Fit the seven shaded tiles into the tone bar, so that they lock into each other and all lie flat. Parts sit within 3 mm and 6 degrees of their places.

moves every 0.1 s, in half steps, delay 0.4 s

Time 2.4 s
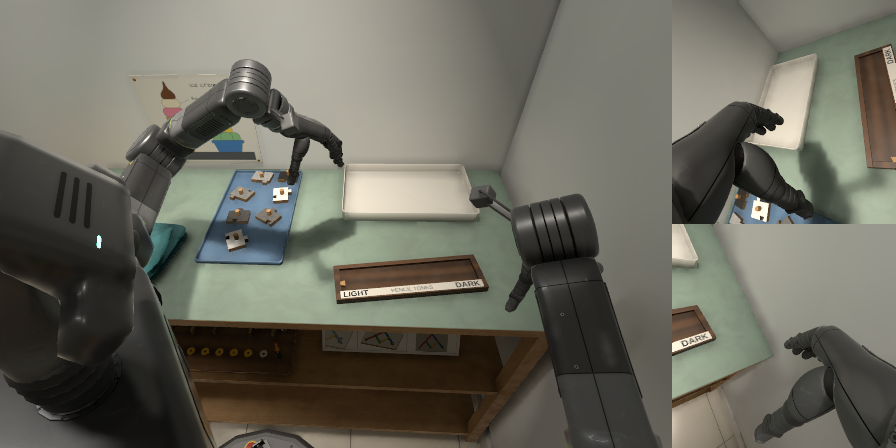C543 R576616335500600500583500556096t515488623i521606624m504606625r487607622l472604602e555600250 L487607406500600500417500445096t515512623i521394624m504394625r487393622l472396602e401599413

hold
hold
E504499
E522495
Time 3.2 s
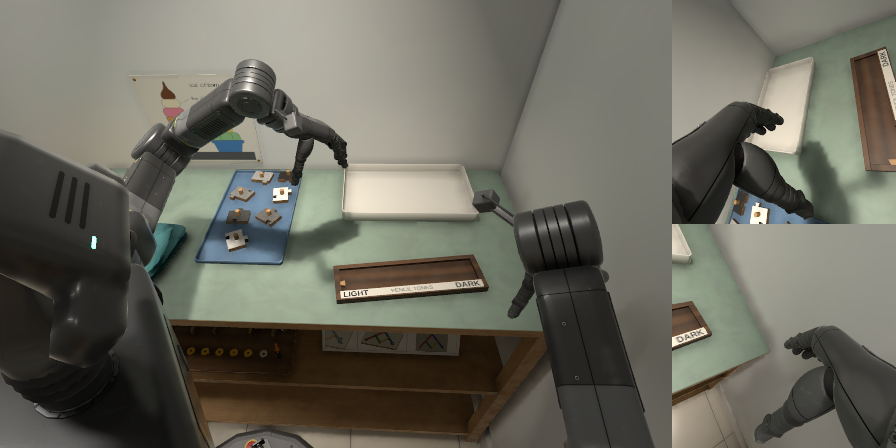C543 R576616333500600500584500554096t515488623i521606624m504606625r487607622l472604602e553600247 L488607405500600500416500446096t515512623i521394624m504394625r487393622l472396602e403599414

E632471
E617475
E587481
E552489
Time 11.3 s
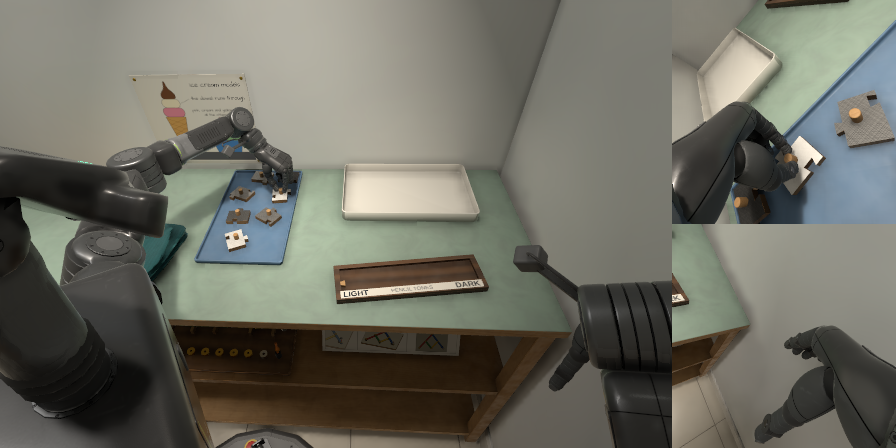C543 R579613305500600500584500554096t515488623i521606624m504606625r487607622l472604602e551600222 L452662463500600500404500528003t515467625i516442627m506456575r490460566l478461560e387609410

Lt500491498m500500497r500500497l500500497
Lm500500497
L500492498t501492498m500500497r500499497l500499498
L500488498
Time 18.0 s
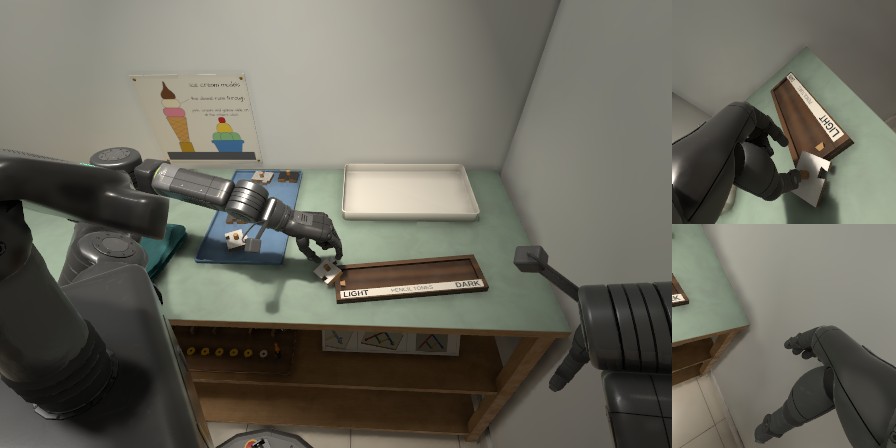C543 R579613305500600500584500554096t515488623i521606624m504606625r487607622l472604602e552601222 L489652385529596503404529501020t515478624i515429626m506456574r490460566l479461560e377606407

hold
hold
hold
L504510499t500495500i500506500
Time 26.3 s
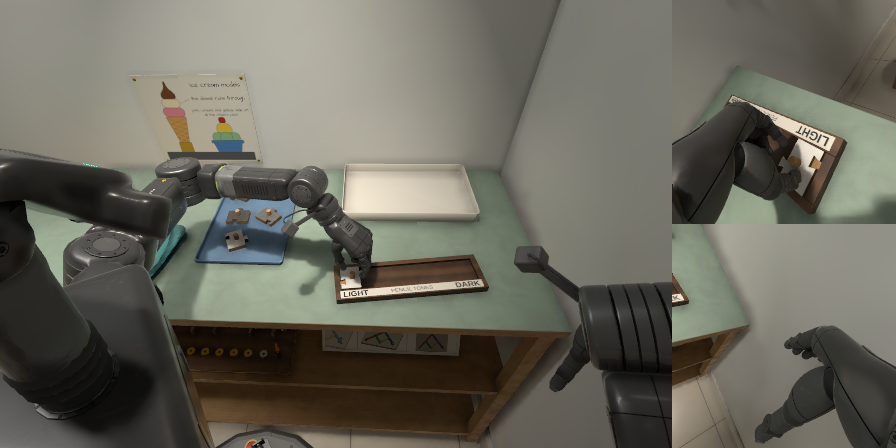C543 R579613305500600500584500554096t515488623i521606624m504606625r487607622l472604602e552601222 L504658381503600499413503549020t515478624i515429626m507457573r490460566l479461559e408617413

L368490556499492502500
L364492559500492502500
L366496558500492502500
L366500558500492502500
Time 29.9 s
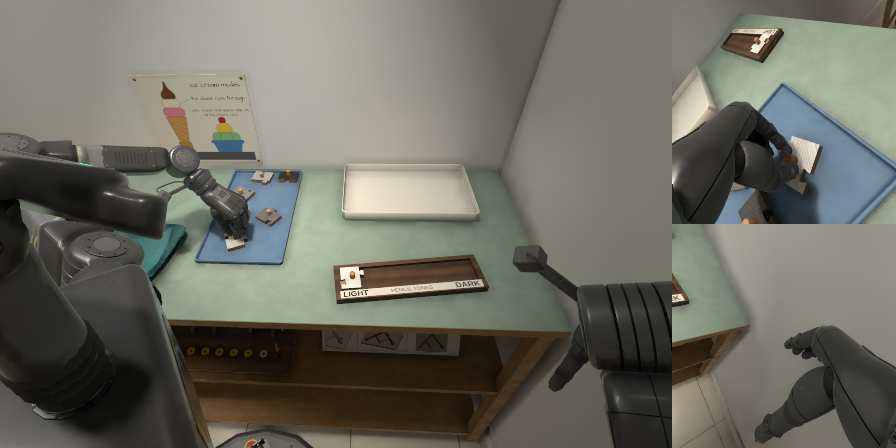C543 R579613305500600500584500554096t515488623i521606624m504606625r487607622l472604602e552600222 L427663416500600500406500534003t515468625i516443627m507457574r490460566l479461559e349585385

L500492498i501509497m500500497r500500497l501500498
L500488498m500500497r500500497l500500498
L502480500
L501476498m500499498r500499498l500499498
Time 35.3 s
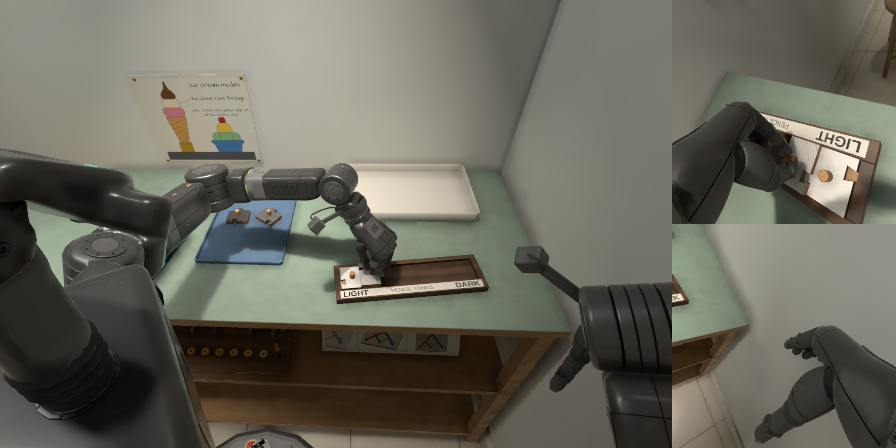C543 R579613305500600500584500554096t515488623i521606624m504606625r487607622l472604602e552601222 L516659381499600506420496559003t515467625i516444626m507456566r490459559l479459553e424621411

L499504502
hold
hold
hold
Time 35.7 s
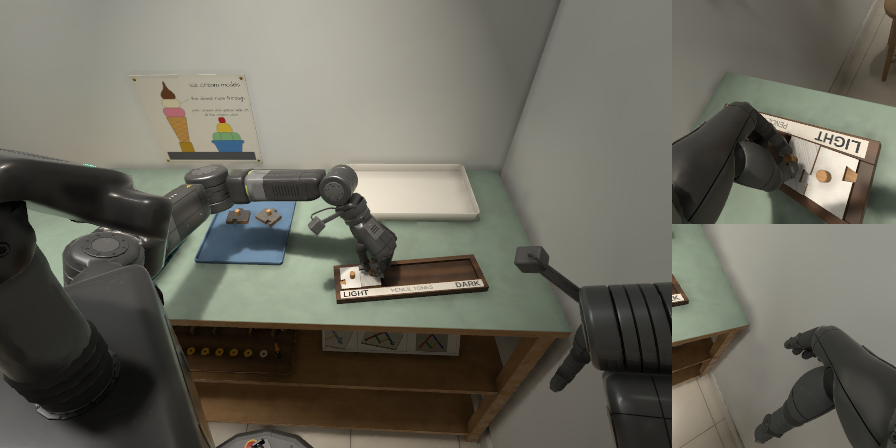C543 R579613305500600500584500554096t515488623i521606624m504606625r487607622l472604602e552601222 L516661381499600503419497559003t515467625i516444626m507456566r490459559l479459553e424622411

Lt501495499i501504499
L498496499t501500500i500501500
Lt500501500i500499500
L498492499t500502500i500499500
L500484498t500502500i500498500
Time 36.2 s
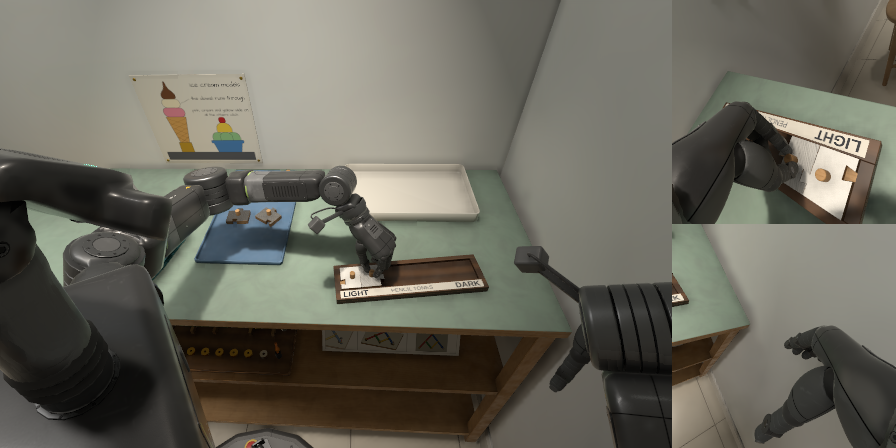C543 R579613305500600500584500554096t515488623i521606624m504606625r487607622l472604602e552601222 L516662382499600500419499559003t515467625i516444626m507456566r490459559l479459553e423622411

L498474500t500503500i500497500
L495462503500496500500t500507499i499490499m500500502r500500502l500500502
L485456514500488500500t500510499i499487499m500499503r500501504l501502503
L468458537500468500500t500506499i499490499m500499504r500501504l501502503
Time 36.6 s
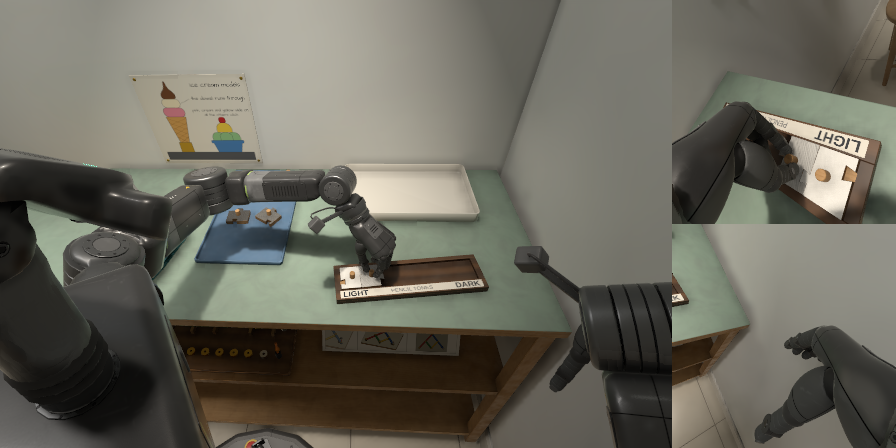C543 R579613305500600500584500554096t515488623i521606624m504606625r487607622l472604602e552601222 L516661382499600500419499559005t515469625i516442626m507456566r490459559l479459553e423622411

L446468565500444500500t500502500m500500502r500500504l501502503
L424478591500422500500m499500502r500499503l500500502
L411484607500408500500m499500502r500500502
L405486614500400500500r500500502l500500501
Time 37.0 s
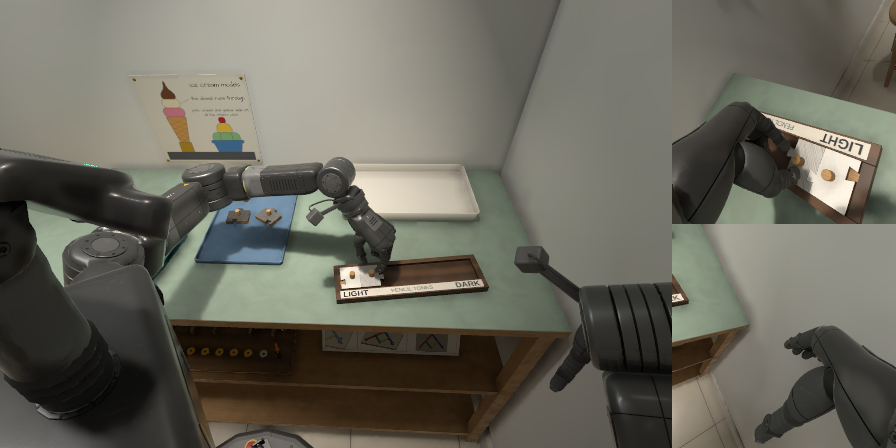C543 R579613305500600500584500554096t515488623i521606624m504606625r487607622l472604602e552601222 L515655383499600500417499556016t515476624i515434626m507455568r490460561l479460555e422620411

L403488617500396500500m500500502l500500501
L405488614500398500500l500500501
L405490616500396500500m500501501
L404492617500396500500m500501501
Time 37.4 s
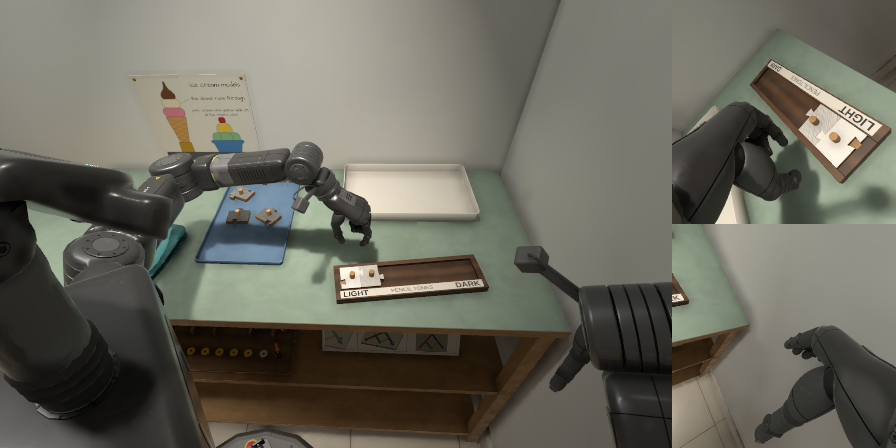C543 R579613305500600500584500554096t515488623i521606624m504606625r487607622l472604602e552601222 L503650399499600500401499513021t515478624i515429625m506455571r490460565l479461558e403614413

L404494617500396500500
L402498617500396500500m500501501
L402502619500396502500m500500501e496488499
L404506619500396502500e509496504
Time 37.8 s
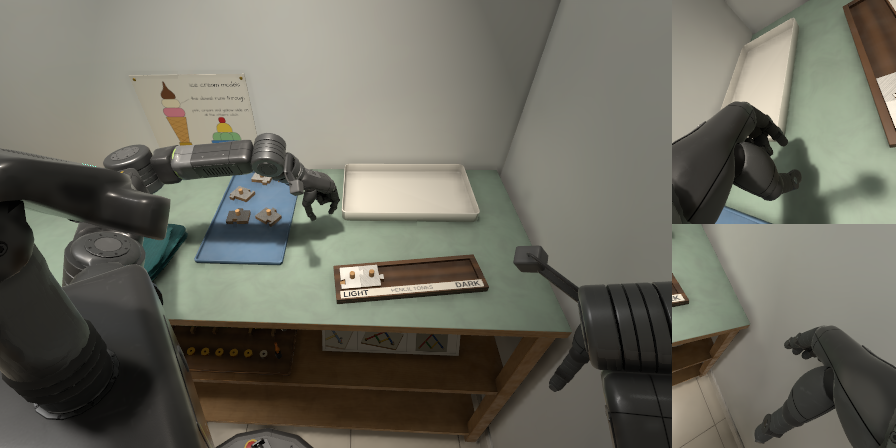C543 R579613305500600500584500554096t515488623i521606624m504606625r487607622l472604602e552601222 L484649422500600499415499447021t515478624i515428625m506455573r490460566l479461559e384607410

L405506616500396502500e523508509
L405514614500396502500
L408518612500398502500
L417524603500406502500
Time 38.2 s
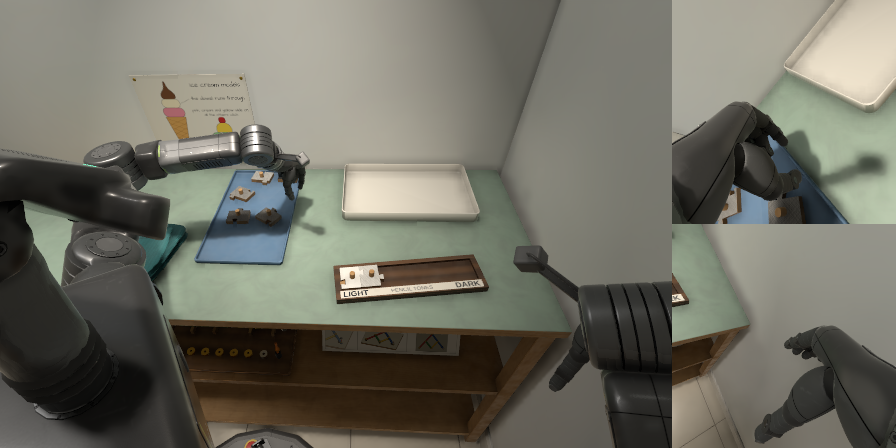C543 R579613305500600500584500554096t515488623i521606624m504606625r487607622l472604602e552601222 L465648445500600499470499405020t515478624i515428625m506457574r490460566l479461559e379604408

L427526588500418502500
L445524567500438502500
L460518547500456500500
L477510524500474500500
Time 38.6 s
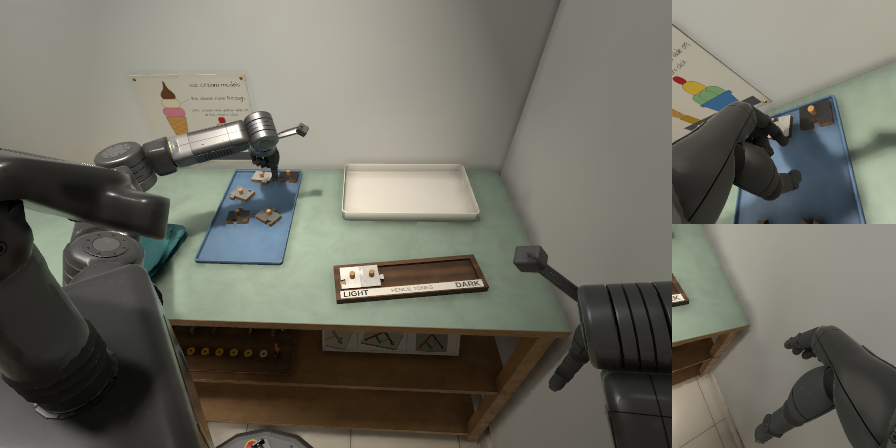C543 R579613305500600500584500554096t515488623i521606624m504606625r487607622l472604602e552601222 L446651468501600500537500407021t515478624i515428625m506456574r490460566l479461559e384606410

L490506509500486500500
L498502500
hold
hold
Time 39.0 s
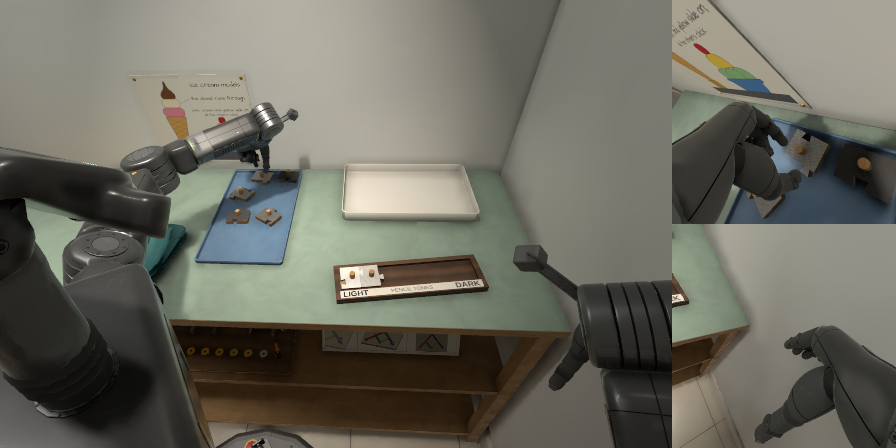C543 R579613306500600500584500554096t515488623i521606624m504606625r487607622l472604602e552601222 L434655483500600500574500433021t515478624i515428625m506456574r490460566l479461559e394610412

hold
hold
hold
L501496496
hold
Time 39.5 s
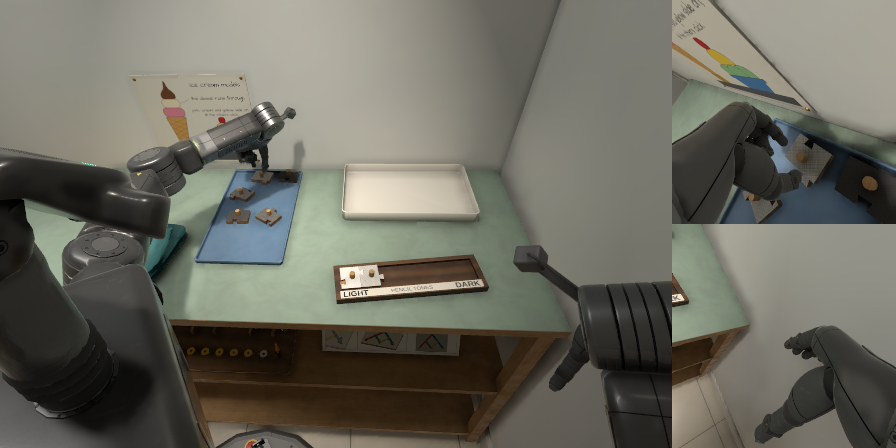C543 R579613305500600500584500554096t515488623i521606624m504606625r487607622l472604602e552601222 L433657485500600500578500437021t515478624i515428625m506456574r490460566l479461559e396611413

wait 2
L502506500t500495500i500504500
L502516501
L503524503t500495500i500504500
L502524501t500496500i500505500
L502518500t500496500
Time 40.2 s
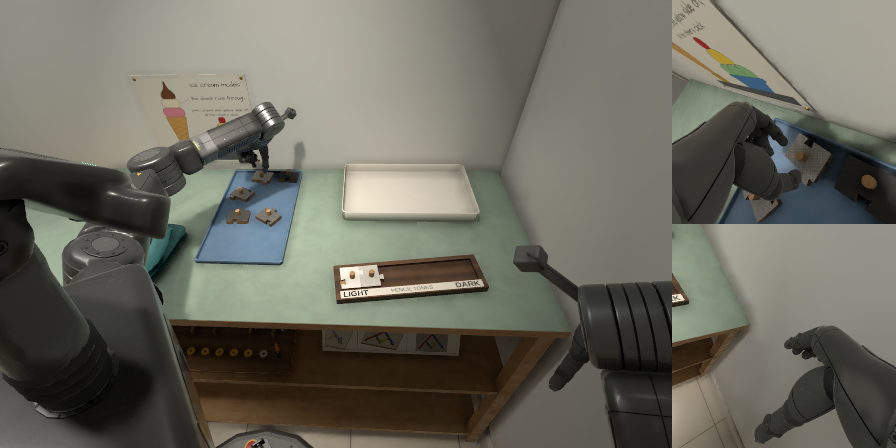C543 R579613305500600500584500554096t515488623i521606624m504606625r487607622l472604602e552601222 L433657484500600500578500437020t515478624i515429625m506456574r490460566l479461559e396611413

L501510498t500496500i500505500
Lt500496500i500505500
Lt500496500i501505500
L500498498t500496500i501505500
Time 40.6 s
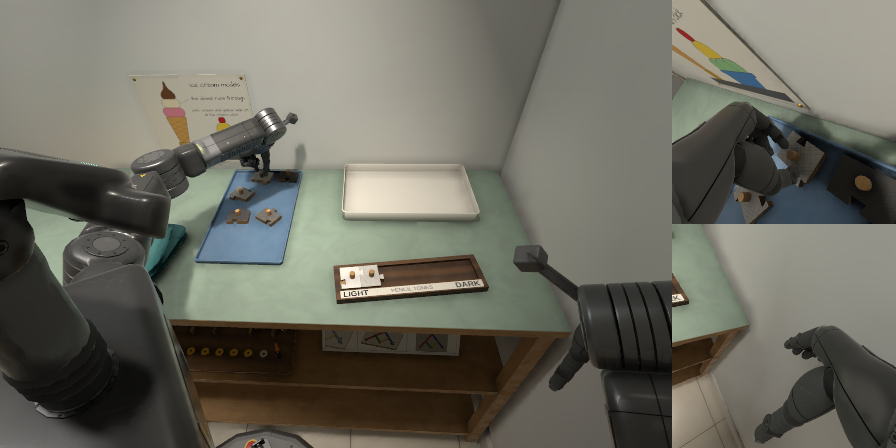C543 R579613305500600500584500554096t515488623i521606624m504606625r487607622l472604602e552601222 L434661485500600500578500437011t515471624i515434625m506456574r490460566l479461559e398612413

Lt500496500i501505500
Lt500499500i500501500
Lt500495498i500505498m500500499r500500499
Lt501494498i501506498m500500497r500500497l501499498
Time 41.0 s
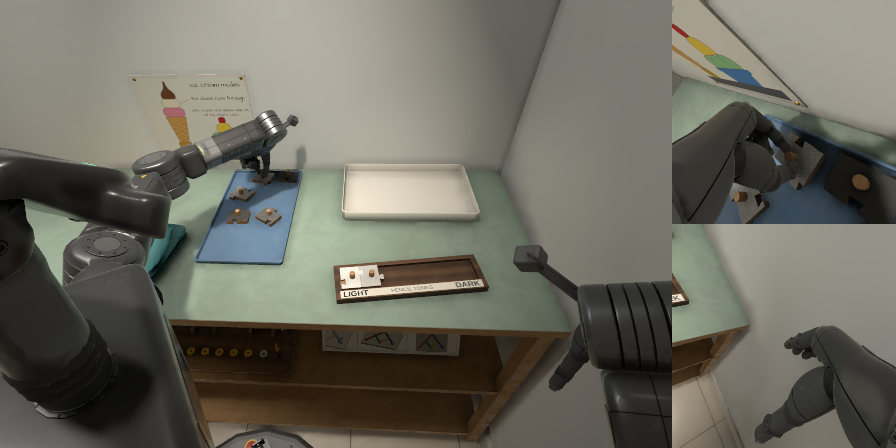C543 R579613305500600500584500554096t515488623i521606624m504606625r487607622l472604602e552601222 L434663485500600500578500437004t515466624i516440626m506456574r490460566l479461559e398613413

L499496496t501492498i501508498
L499490496i501507498m500500497r500500497l501500497
L497486497m500500497r500500497l500500498
L498478499m500500497l500500498
L500476498m500500497r500500497l500500498
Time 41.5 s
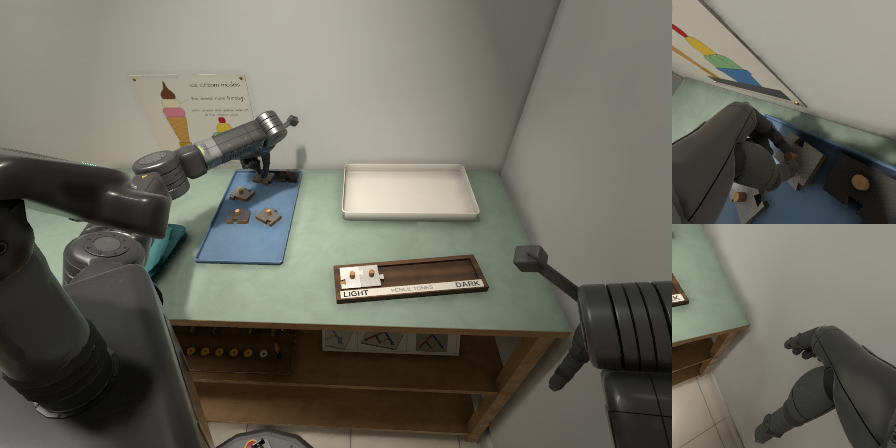C543 R579613305500600500584500554096t515488623i521606624m504606625r487607622l472604602e552601222 L434663485500600500578500437002t515465624i516441626m506456572r490460564l479461558e398613413

L501480498
Lm500500497r499499498l500499498
hold
hold
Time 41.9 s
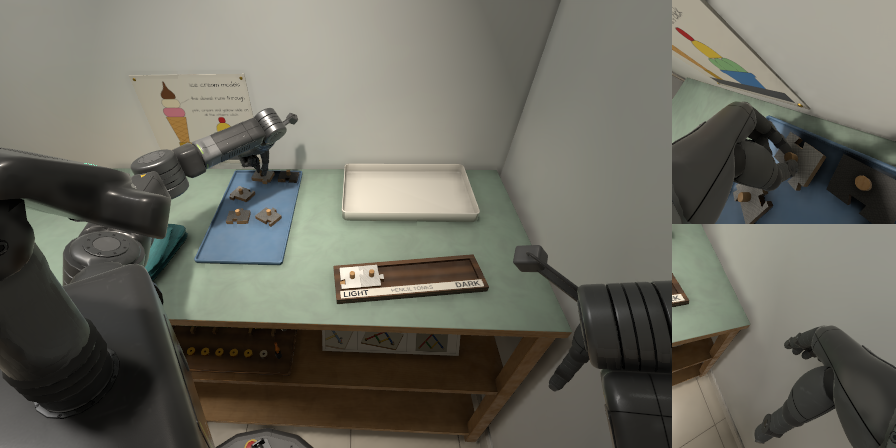C543 R579613305500600500584500554096t515488623i521606624m504606625r487607622l472604602e552601222 L434660485500600500578500437002t515465625i516442626m506456569r491460561l479461555e398613413

L499486496
L500474494500504500500
L511458485500516500500
L524452471500532500500
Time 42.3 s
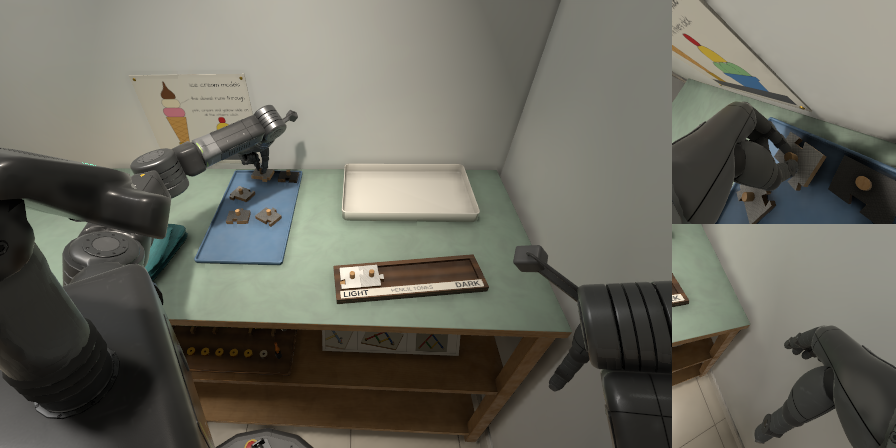C543 R579613305500600500584500554096t515488623i521606624m504606625r487607622l472604602e552601222 L434659485500600500578500437002t515465625i516442626m506456566r490459559l479460553e398612413

L540456453502556500500e446474491
L554466435500578500500
L565478422500592498500
L574486416498600499500
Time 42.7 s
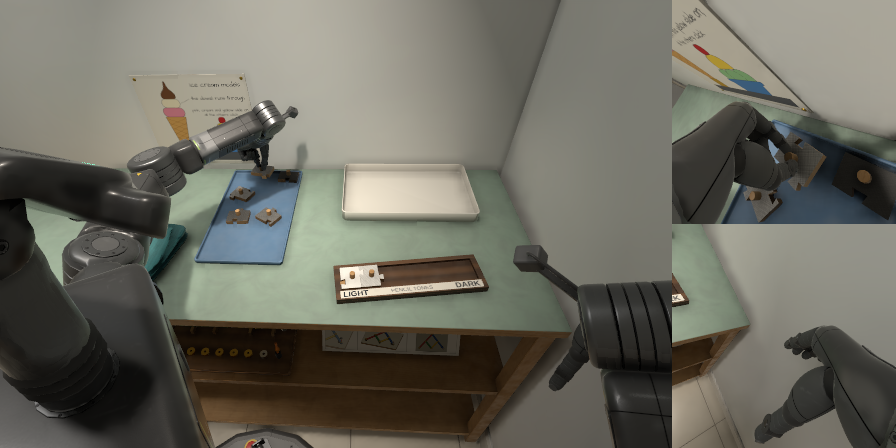C543 R579613305500600500584500554096t515488623i521606624m504606625r487607622l472604602e552601222 L435654484500600500574500432002t515465625i516442626m506456566r490459559l478460553e396611413

L575488413498602499500
L577488413498604499500
L575488413498606499500
L576490415498606499500
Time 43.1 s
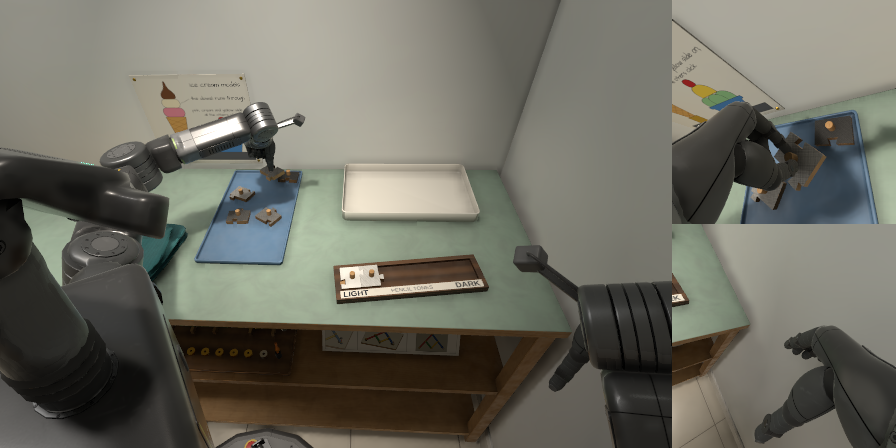C543 R579613305500600500584500554096t515488623i521606624m504606625r487607622l472604602e552600222 L446648472500600500530500405002t515465625i516442626m506456566r490459559l478460553e385606410

L576492415498604499500
L576492415497604497500
L578494415497604497500
L576494417498602499500
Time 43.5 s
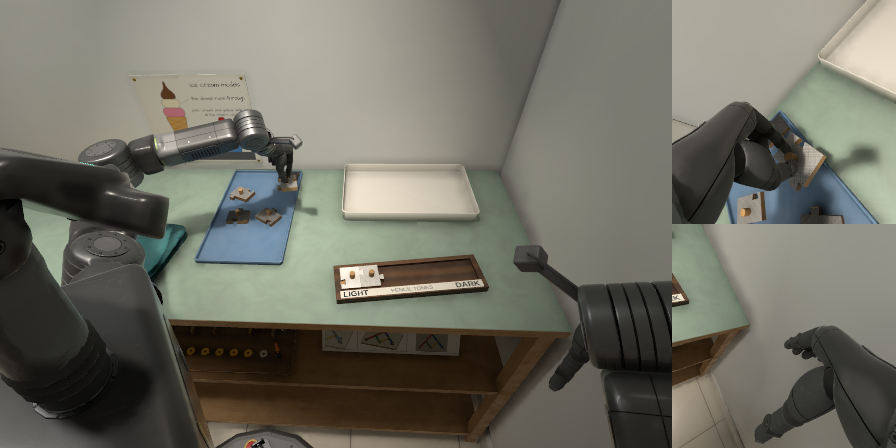C543 R579613305500600500584500554096t515488623i521606624m504606625r487607622l472604602e552601222 L461647455499600498462498407002t515465625i516442626m506456566r490459559l478460553e377603407

L578496415498602499500e561522522
L578496415498604499500
L576498415500604500500
L576500415500604500500
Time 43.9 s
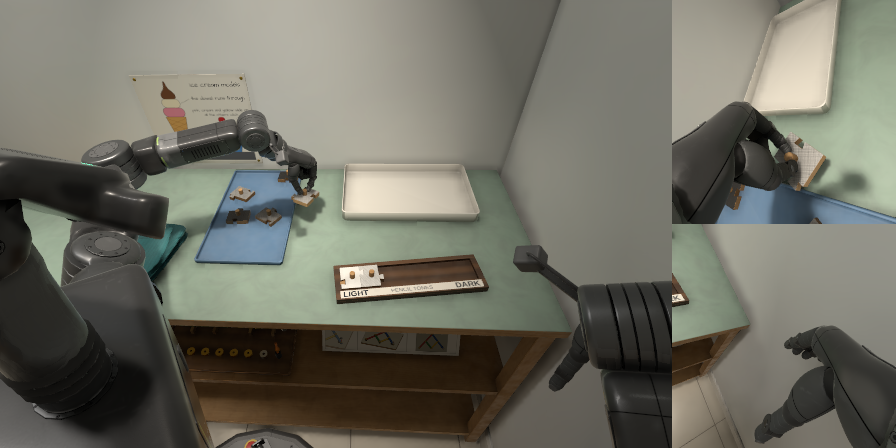C543 R579613305500600500584500554096t515488623i521606624m504606625r487607622l472604602e552600222 L475646439498600497412497453002t515465625i516442626m506456566r490459559l478460553e378604408

L573502414500604500500
L573504414498602500500
L573506414500602502500
L573506414500602502500e652508481
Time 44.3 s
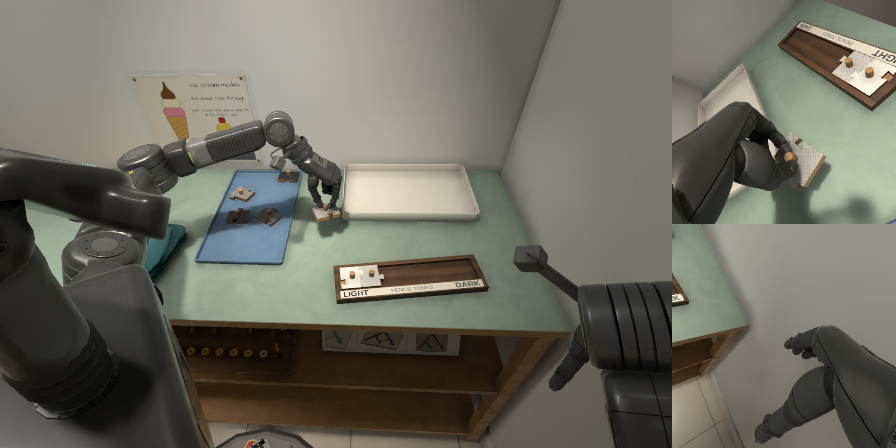C543 R579613305500600500584500554096t515488623i521606624m504606625r487607622l472604602e552601222 L490646423496600498402497520002t515465625i516442626m506456566r490459559l478460553e392609412

L573506414500604502500e655498467
L572506416500602500500e655490453
L568510419502596500500e646488443
L564510426502588500500e634482434
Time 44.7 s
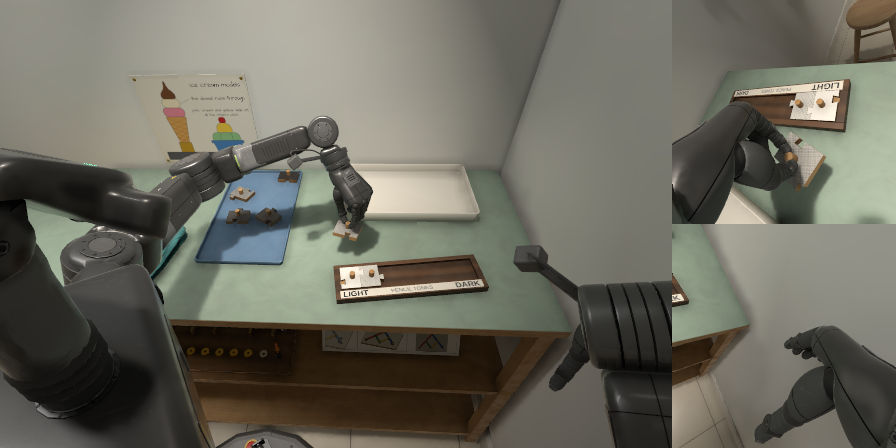C543 R579613305500600500584500554096t515488623i521606624m504606625r487607622l472604602e552601222 L504648407495600501438496578002t515465625i516442626m506456566r490459559l478460553e418615413

L550514438502574500500e611476439
L540516453500558500500e581476445
L525522469502538500500
L514526482502522500500
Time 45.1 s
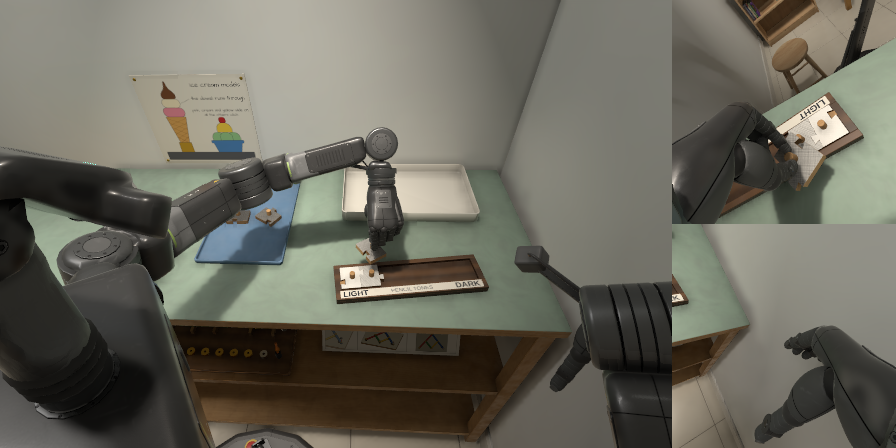C543 R579613305500600500584500554096t515488623i521606624m504606625r487607622l472604602e551600222 L519650391496600504499496600002t515465625i516442626m506456566r490459559l478460553e447614405

L504524493500510500500
L499518496
L498510499
L498504499
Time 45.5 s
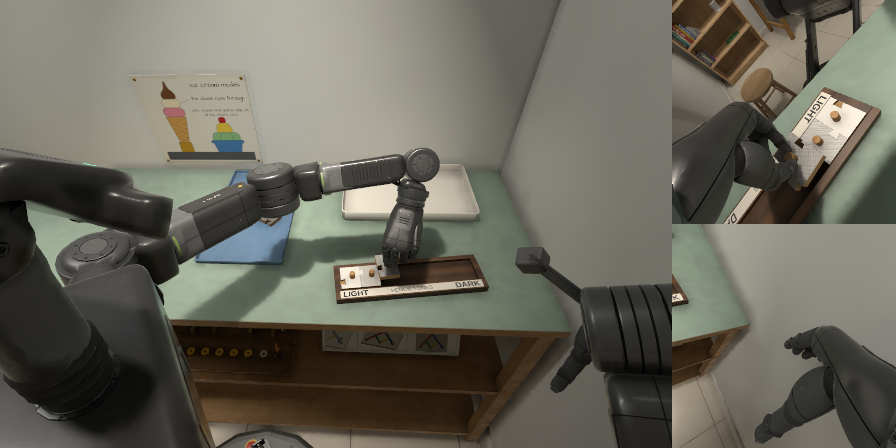C543 R579613305500600500584500554096t515488623i521606624m504606625r487607622l472604602e552600222 L526653383497600506534495594002t515465625i516442626m506456566r490459559l478460553e464610394

hold
hold
hold
hold
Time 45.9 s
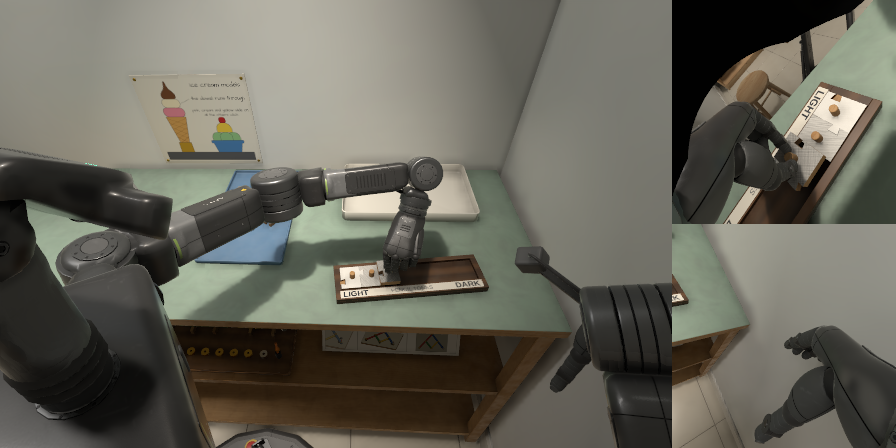C543 R579613305500600500584500554096t515488623i521606624m504606625r487607622l472604602e552600222 L527657382497600506537496593002t515465625i516442626m506456566r490459559l478460553e466612392

L496498501
L495500503
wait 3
L500498502501502498500
L503498503
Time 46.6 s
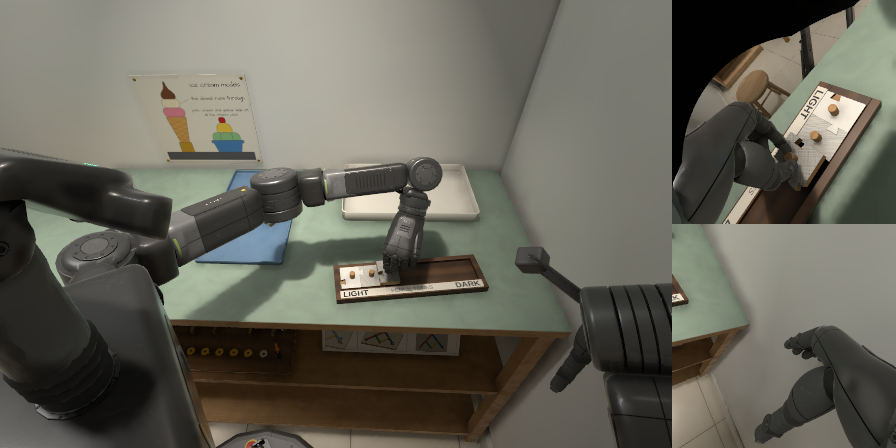C543 R579613305500600500584500554096t515488623i521606624m504606625r487607622l472604602e552600222 L526657382497600506537496593002t515465625i516442626m506456566r490459559l478460553e465612393

L503500503501502498500
hold
L498504500
L498506500
L496506501
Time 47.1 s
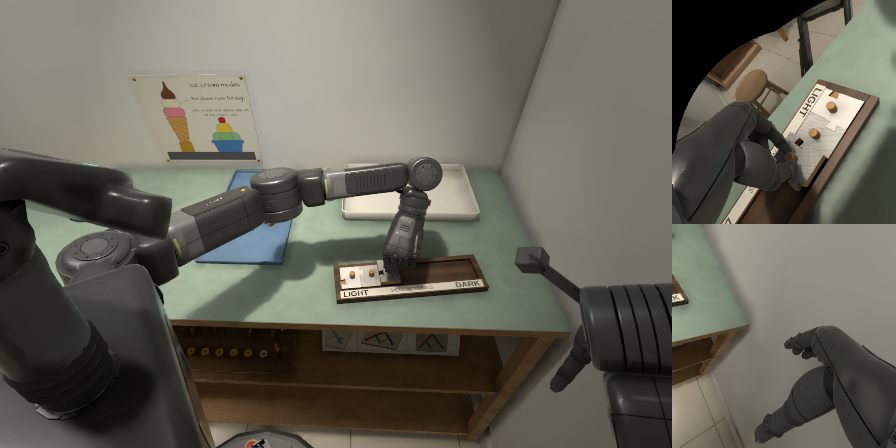C543 R579613305500600500584500554096t515488623i521606624m504606625r487607622l472604602e552600222 L527658383498600506538495592002t515465625i516442626m506456566r490459559l478460553e466612393

L496504501
L496502499
L497502497
L498502499498500499500
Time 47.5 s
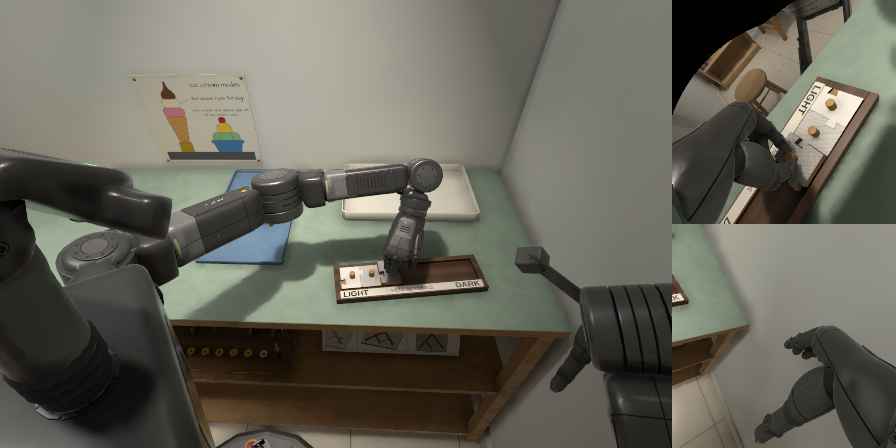C543 R579613305500600500584500554096t515488623i521606624m504606625r487607622l472604602e552600222 L527659383498600506538495592002t515465625i516442626m506456566r490459559l478460553e466612392

L498504500493500498500
L497508505491500498500
L497508505492500500500
L497504503494500500500
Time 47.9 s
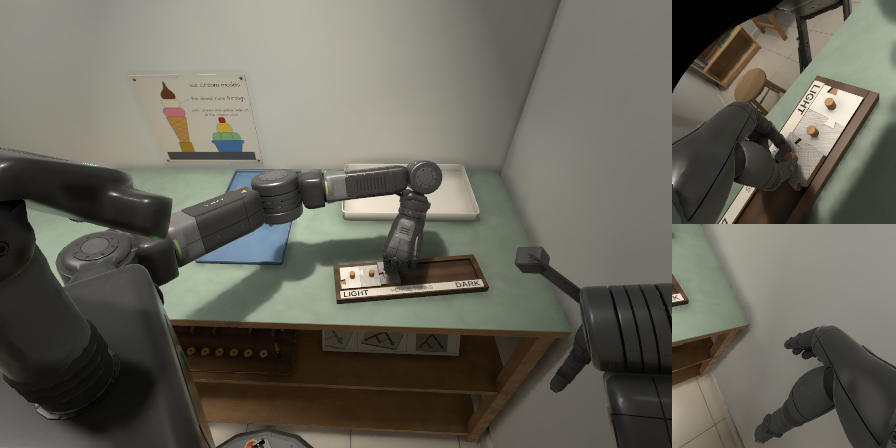C543 R579613305500600500584500554096t515488623i521606624m504606625r487607622l472604602e552600222 L527660383498600506538495592002t515465625i516442626m506456566r490459559l478460553e466613392

L498500500
hold
hold
Lt500495498i501505498r500499499
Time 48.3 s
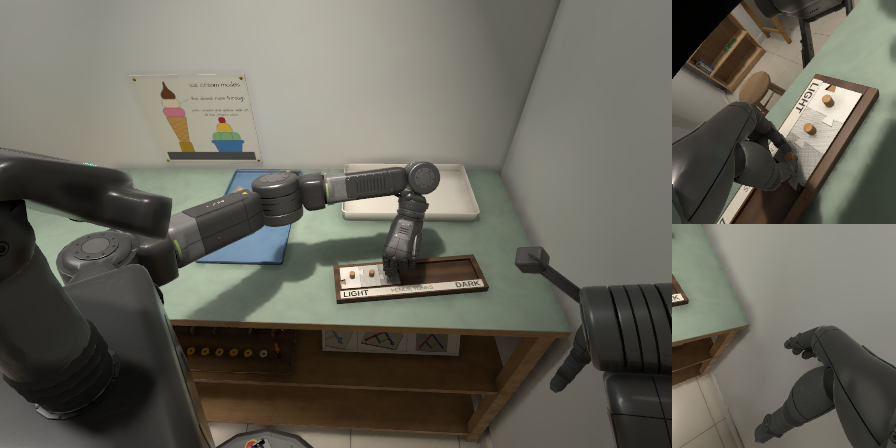C543 R579613305500600500584500554096t515488623i521606624m504606625r487607622l472604602e552600222 L527661383499600501538499592002t515465625i516442626m506456566r490459559l478460553e466614392

L498496500t500498500i500502500r500499500
Lt500501500i500499500r500501500
L498492499t500501500i500499500r500501500
L496486499t500502500i500498500
L496474501t500502500i499498500
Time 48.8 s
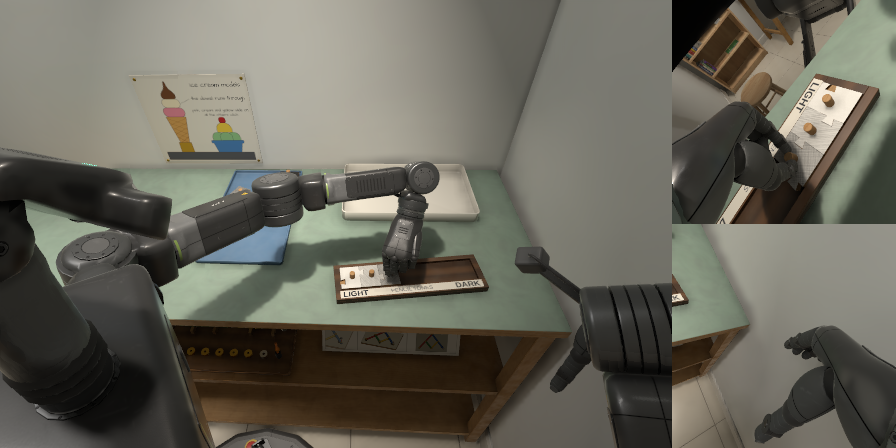C543 R579613305500600500584500554096t515488623i521606624m504606625r487607622l472604602e552600222 L527662383499600500538500592002t515465624i516442626m506456566r490459559l478460553e466614392

L491462504500498500500t500505500i499495500m500500501r500500501l500500501
L482454511500494500500t500510500i499490500m500501505r500500502l500500503e483478521
L458460531500484500500e450476546
L430470550500474500500m500500505r500500502l500500503e415484565
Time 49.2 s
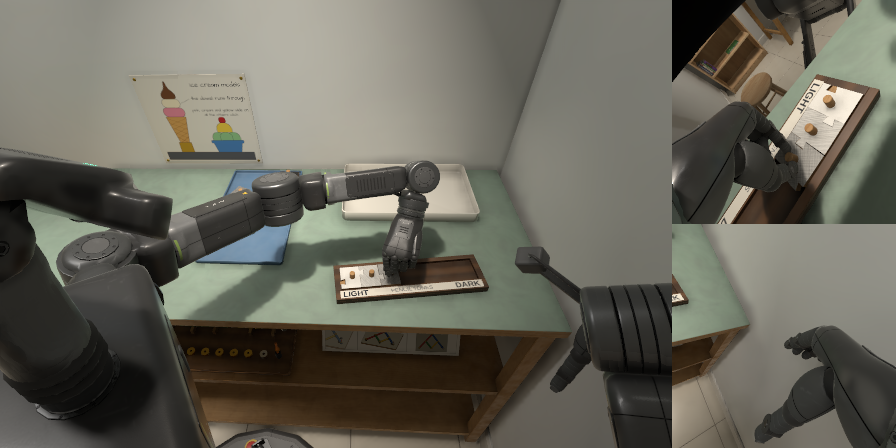C543 R579613305500600500584500554096t515488623i521606624m504606625r487607622l472604602e552600222 L527661383499600500538500592004t515467625i516440626m506456566r490459559l478460553e466614392

L403478572500464500500m500500502r500500502e383496575
L385482584500458500500m500500502r500500502l500500502e361504570
L376486591498452500500m500500502r500500502e352504560
L375486593498452499500m500500502r500500502e350498544
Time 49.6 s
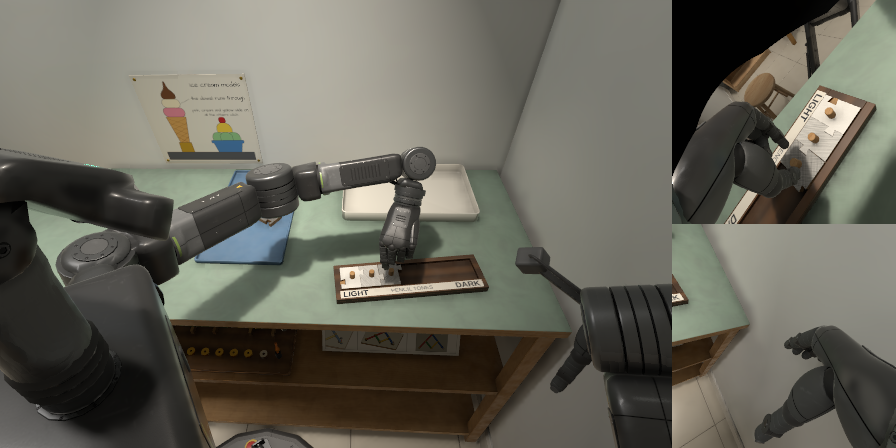C543 R579613305500600500584500554096t515488623i521606624m504606625r487607622l472604602e552601222 L524653386499600501534500594017t515476625i515431626m506457570r490459560l478460555e462610396

L374490591500452500500r500500502l501500501e357494530
L376490591500452500500r500500502e364490516
L374494591500452500500r500500502e367488504
L375494593500452500500l500501501e377484496
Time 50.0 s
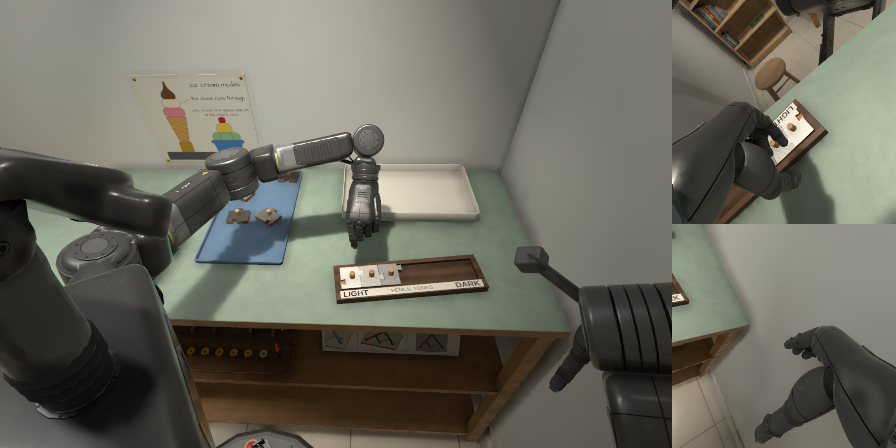C543 R579613305500600500584500554096t515488623i521606624m504606625r487607622l472604602e552600222 L504650401499600501508499600020t515477625i515429626m507457573r490459563l478460558e436610410

L376498591500452500500
L376500591500452500500
L376504591500452500500
L378506590500452500500
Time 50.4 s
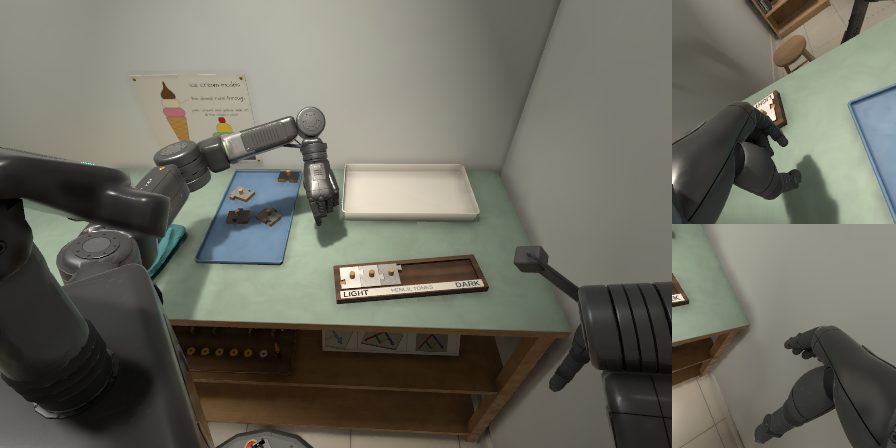C543 R579613305500600500584500554096t515488623i521606624m504606625r487607622l472604602e551600222 L480648419500600500475500597020t515478625i515429626m507457574r490460565l479460559e408608414

L378512590500452502500
L382516587500454502500
L392520579500458502500
L405522567502464500500
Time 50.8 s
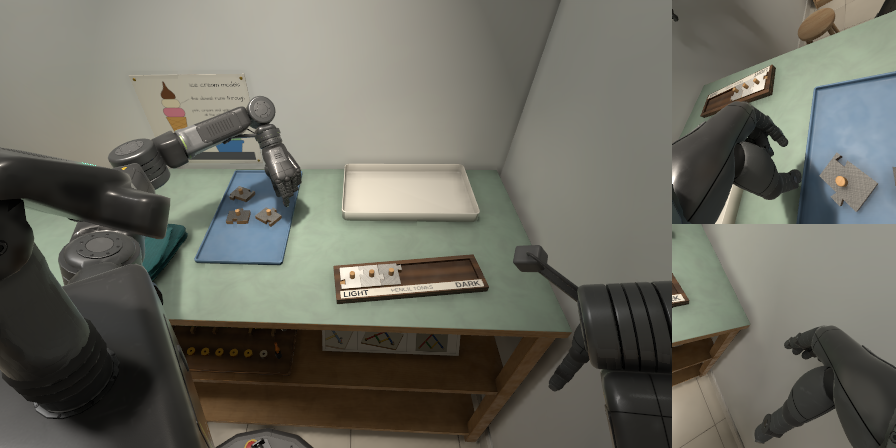C543 R579613305500600500584500554096t515488623i521606624m504606625r487607622l472604602e552601222 L455649437500600500445500584020t515478625i515429626m507457574r490460566l478461559e387605411

L426522551502472500500
L447518536502480501500
L470510520502488501500
L486504510
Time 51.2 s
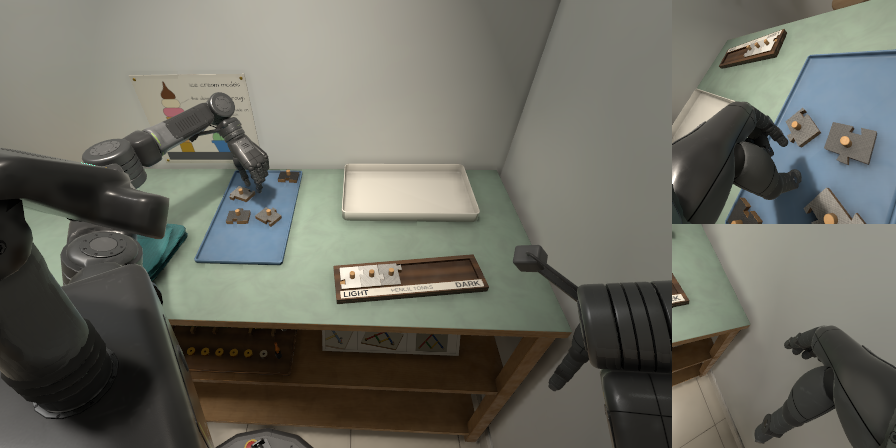C543 R579613305500600500584500554096t515488623i521606624m504606625r487607622l472604602e552601222 L433652455500600499422500563020t515478625i515429626m507457574r490460566l478461559e378603408

L496500501500498500500
hold
hold
hold
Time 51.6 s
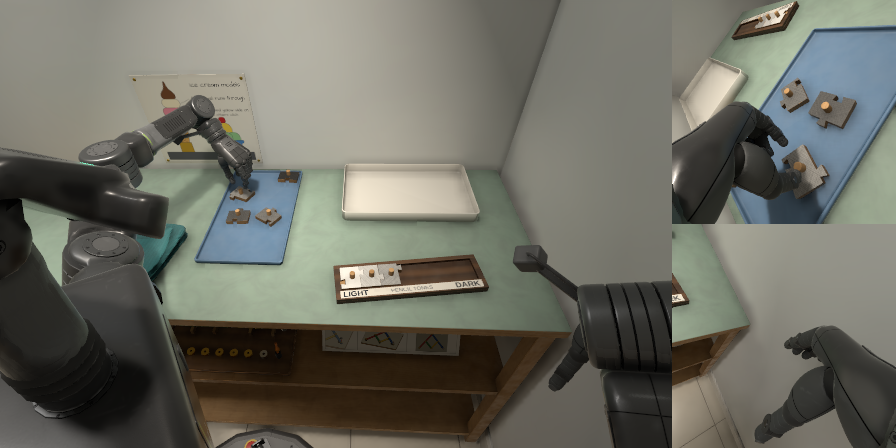C543 R579613305500600500584500554096t515488623i521606624m504606625r487607622l472604602e552601222 L421656463500600500413500550020t515478625i515429626m507457574r490460566l478461559e377603407

hold
hold
L501496496
L503496495
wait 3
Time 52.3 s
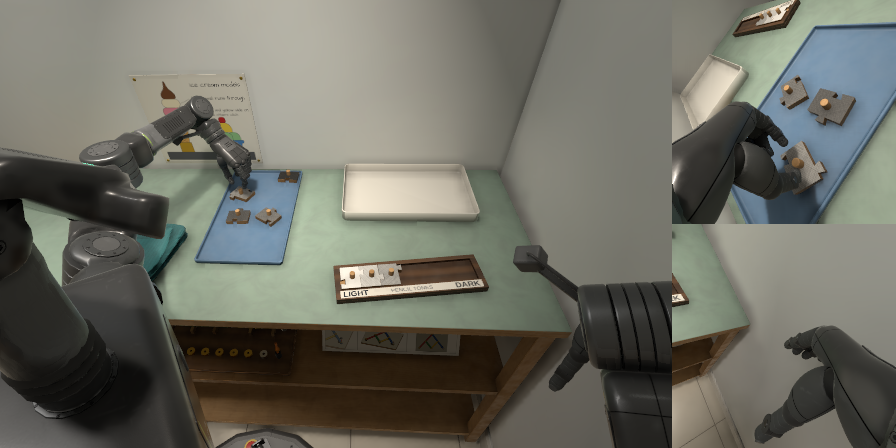C543 R579613305500600500584500554096t515488623i521606624m504606625r487607622l472604602e552601222 L421657464500600500413500549020t515478625i515429626m507457574r490460566l478461559e377603407

L499508502t500494500i500507500
L497518505
L497524505t500494500i500508500
L497524505t500495500i501508500
L498518500t500495500i501508500
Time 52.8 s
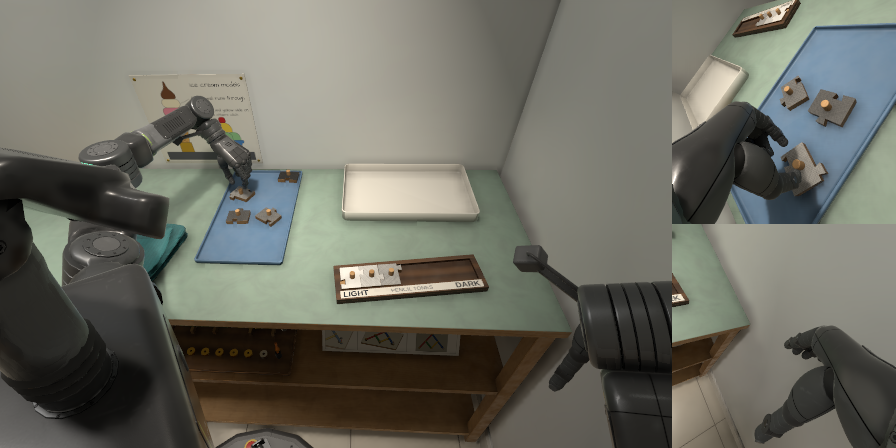C543 R579613305500600500584500554096t515488623i521606624m504606625r487607622l472604602e552601222 L421656463500600500413500549020t515478625i515429626m507457574r490460566l478461559e377603407

L500512498t500495500i501508500
Lt500494499i501508499
Lt500498499i501505498
Lt501493498i502508497m500500499r500500498l501500499
